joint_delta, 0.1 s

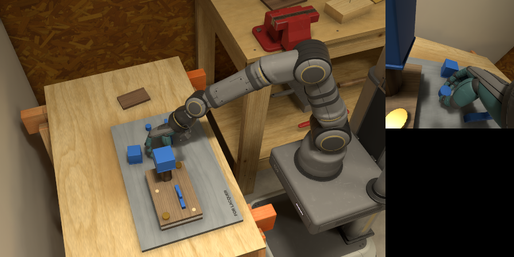R joints 23 15 0 111 29 15 -5, 533 -143 779, 20 28 -94, 81 -59 0, 20, tips 13 23 104, 20 56 105, 5 55 105. Torso joints 343. Base. Camera 655 597 1776, -19 -61 -77, -95 32 -2

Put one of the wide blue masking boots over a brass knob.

R494497494498493506508485t501510498i499495499m500495498 B500500500
